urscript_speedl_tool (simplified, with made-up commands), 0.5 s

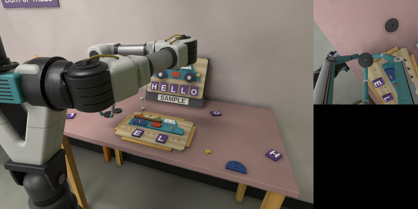R -246 463 790, 0 100 0, 99 0 16, 48, tips 0 -31 199, 26 15 199, -26 15 199. Base. Camera 546, -1 47 88, 100 1 0

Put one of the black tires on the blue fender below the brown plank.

speedl(in_tool([-0.039, 0.210, 0.012, 0.00, 0.00, 0.00]), a=5)
rq_move(207)
set_thumb([0.000, 0.000, 0.000])
set_index([0.000, 0.000, 0.000])
set_middle([0.000, 0.000, 0.000])
set_base([0.000, 0.000, 0.000])
